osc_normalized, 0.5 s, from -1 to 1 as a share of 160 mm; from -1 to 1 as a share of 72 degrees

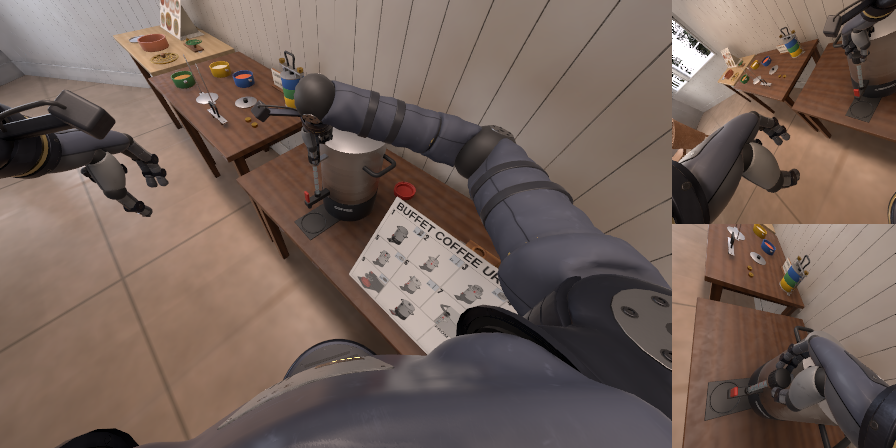R 606 -96 1039, 0 0 -100, 98 -18 0, 26, tips 13 26 125, 24 67 125, 6 66 125, -9 42 57, -21 41 52. L 430 200 1162, 0 0 -100, -99 11 0, 47, tips 15 -16 125, 24 -78 126, 6 -78 126, -10 -40 66, -21 -39 59. Base. Camera 119 -19 1429, 54 -15 -83, -27 -96 0

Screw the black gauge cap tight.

[-0.004, -0.003, 0.003, 0.002, -0.002, 0.664, 0.36, 0.001, -0.018, 0.003, 0.000, 0.013, 0.001, 0.000, 0.023, 0.002, 0.000, -0.006, 0.013, -0.002, -0.006, 0.006, 0.000, 0.000, 0.000, 0.000, 0.000, 0.000, 0.02, 0.000, 0.000, 0.000, 0.000, 0.000, 0.000, 0.000, 0.000, 0.000, 0.000, 0.000, 0.000, 0.000, 0.000, 0.000, 0.000, 0.000, 0.000]
